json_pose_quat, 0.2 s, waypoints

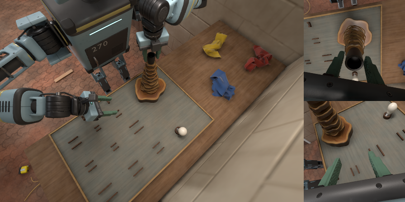R 423 -194 204, 17 68 -71, 97 -24 0, 62. L 392 59 311, 0 0 -100, 37 93 0, 45. Base. Camera 706 -228 794, -29 29 -91, 64 76 4
{"right": {"position": [0.423, -0.194, 0.204], "rotation": [0.236, -0.729, -0.568, -0.301], "gripper": 0.062}, "left": {"position": [0.392, 0.059, 0.311], "rotation": [0.000, -0.186, -0.982, 0.001], "gripper": 0.045}, "base": [0.000, 0.000, 0.000]}

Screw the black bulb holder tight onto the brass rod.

{"left": {"position": [0.392, 0.059, 0.312], "rotation": [0.000, 0.066, -0.998, 0.001]}}
